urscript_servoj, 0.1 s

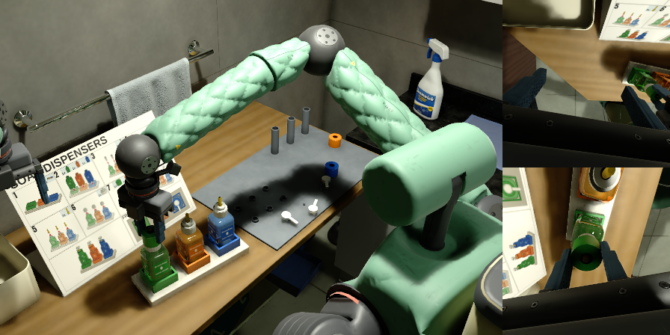R joints 121 -3 -98 98 -60 78 -20, 533 319 984, 0 0 -100, -91 -42 0, 40. L joints 137 76 -106 105 -71 115 -148, 598 558 1137, 0 0 -100, 0 -100 0, 110. Torso joints 461. Camera -268 643 1776, 64 -48 -59, -60 -80 -1
servoj([2.1080, -0.0454, -1.7027, 1.7035, -1.0540, 1.3625, -0.3461]) # right
rq_move(163) # right
servoj([2.3955, 1.3186, -1.8546, 1.8311, -1.2360, 2.0128, -2.5829]) # left
rq_move(0) # left
set_torso([0.461])

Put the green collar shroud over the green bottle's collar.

servoj([2.1105, -0.0453, -1.7072, 1.7014, -1.0499, 1.3601, -0.3204]) # right
rq_move(179) # right
servoj([2.3960, 1.3187, -1.8543, 1.8321, -1.2358, 2.0130, -2.5821]) # left
